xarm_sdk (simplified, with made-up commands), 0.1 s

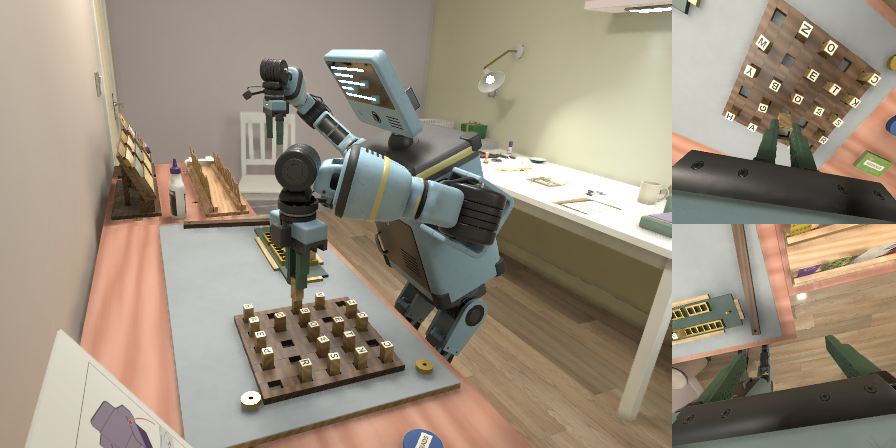R 365 -350 1257, 0 0 -100, 0 -100 0, 110. L 529 394 1130, 0 0 -100, -29 96 0, 16. Base. Camera 761 1087 1509, -38 -86 -35, -92 39 4
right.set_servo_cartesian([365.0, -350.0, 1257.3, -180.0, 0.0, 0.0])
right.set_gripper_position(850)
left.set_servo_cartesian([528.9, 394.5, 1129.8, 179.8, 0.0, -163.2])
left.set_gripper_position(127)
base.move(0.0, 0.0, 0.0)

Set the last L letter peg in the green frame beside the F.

right.set_servo_cartesian([365.1, -349.9, 1257.4, -180.0, 0.0, 0.0])
left.set_servo_cartesian([512.3, 342.2, 1131.4, 180.1, 0.0, -154.2])
left.set_gripper_position(3)
base.move(-0.1, 0.1, 0.0)
